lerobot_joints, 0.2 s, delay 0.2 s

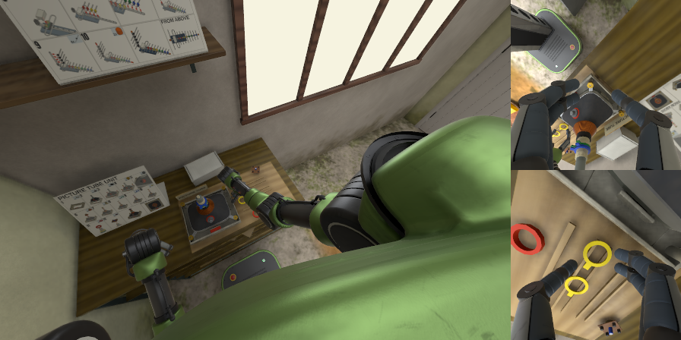R joints -17 20 51 -15 -108 -22, 481 -130 858, 0 0 -100, 77 63 0, 53, tips 0 -36 145, 12 35 147, -12 35 146. L joints 1 -24 135 -24 -78 -142, 348 270 1073, 0 0 -100, 76 65 0, 46, tips 0 31 145, 12 -31 147, -12 -31 146. Torso joints 829. Base. Camera 94 -29 1820, 47 -23 -85, -43 -90 0
{"right_j1.pos": -16.8, "right_j2.pos": 20.0, "right_j3.pos": 50.6, "right_j4.pos": -15.3, "right_j5.pos": -107.5, "right_j6.pos": -22.1, "right_grip.pos": 42, "right_thumb_x.pos": 0.0, "right_thumb_y.pos": -35.8, "right_thumb_z.pos": 145.2, "right_index_x.pos": 11.5, "right_index_y.pos": 34.8, "right_index_z.pos": 146.7, "right_middle_x.pos": -11.5, "right_middle_y.pos": 34.5, "right_middle_z.pos": 146.4, "left_j1.pos": 1.1, "left_j2.pos": -24.5, "left_j3.pos": 134.7, "left_j4.pos": -24.4, "left_j5.pos": -78.5, "left_j6.pos": -142.5, "left_grip.pos": 36, "left_thumb_x.pos": 0.0, "left_thumb_y.pos": 31.5, "left_thumb_z.pos": 144.9, "left_index_x.pos": 11.5, "left_index_y.pos": -31.5, "left_index_z.pos": 146.6, "left_middle_x.pos": -11.5, "left_middle_y.pos": -30.9, "left_middle_z.pos": 146.2, "t1.pos": 828.8, "forward.pos": 0.0, "left.pos": 0.0, "turn_left.pos": 0.0}

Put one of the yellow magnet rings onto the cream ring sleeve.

{"right_j1.pos": -16.6, "right_j2.pos": 24.3, "right_j3.pos": 38.7, "right_j4.pos": -14.7, "right_j5.pos": -100.6, "right_j6.pos": -20.6, "right_grip.pos": 42, "right_thumb_x.pos": 0.0, "right_thumb_y.pos": -36.0, "right_thumb_z.pos": 145.2, "right_index_x.pos": 11.5, "right_index_y.pos": 34.8, "right_index_z.pos": 146.8, "right_middle_x.pos": -11.5, "right_middle_y.pos": 34.9, "right_middle_z.pos": 146.4, "left_j1.pos": 1.1, "left_j2.pos": -24.5, "left_j3.pos": 134.7, "left_j4.pos": -24.4, "left_j5.pos": -78.5, "left_j6.pos": -142.5, "left_grip.pos": 36, "left_thumb_x.pos": 0.0, "left_thumb_y.pos": 31.5, "left_thumb_z.pos": 144.8, "left_index_x.pos": 11.5, "left_index_y.pos": -31.4, "left_index_z.pos": 146.7, "left_middle_x.pos": -11.5, "left_middle_y.pos": -31.5, "left_middle_z.pos": 146.1, "t1.pos": 828.8, "forward.pos": 0.1, "left.pos": -0.1, "turn_left.pos": 0.0}
